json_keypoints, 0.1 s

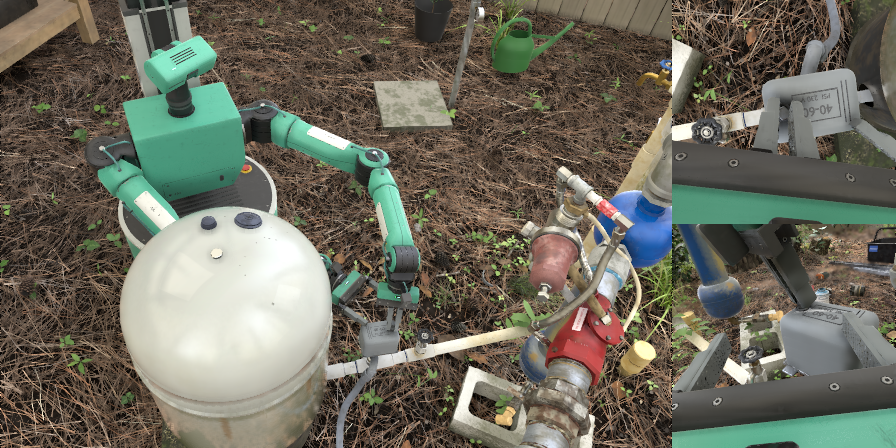R 748 347 399, 87 49 -7, 49 -87 2, 110. L 825 363 410, 36 -23 -90, -53 -85 0, 10. Camera 1463 -148 1731, -59 29 -75, 40 91 4
{"right": {"points": [643.8, 288.9, 407.4, 716.6, 403.9, 397.8, 780.1, 290.5, 400.9]}, "left": {"points": [781.0, 390.3, 518.6, 816.7, 350.5, 410.1, 832.6, 376.0, 410.2]}}

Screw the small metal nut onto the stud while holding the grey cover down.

{"right": {"points": [644.2, 288.2, 403.0, 717.1, 403.0, 392.8, 780.2, 289.4, 392.2]}, "left": {"points": [781.8, 390.5, 520.0, 820.0, 355.2, 411.4, 830.6, 372.2, 411.4]}}
